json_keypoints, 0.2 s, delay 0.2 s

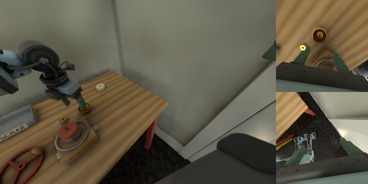R 299 -399 344, 0 0 -100, 0 -100 0, 110. L 554 132 103, 1 0 -100, -57 -82 0, 74. Base. Camera 223 -29 410, 69 -26 -68, -35 -93 0
{"right": {"points": [298.8, -399.1, 464.5, 298.9, -334.1, 344.5, 298.9, -464.1, 344.5]}, "left": {"points": [553.3, 132.5, 222.7, 527.4, 93.8, 102.6, 580.5, 170.8, 102.8]}, "base": [0.0, 0.0, 0.000]}

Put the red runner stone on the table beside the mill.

{"right": {"points": [298.9, -399.2, 464.1, 298.9, -334.2, 344.1, 298.9, -464.2, 344.1]}, "left": {"points": [475.6, 144.4, 249.6, 449.0, 105.8, 129.6, 501.4, 183.2, 129.5]}, "base": [-0.1, 0.1, 0.000]}
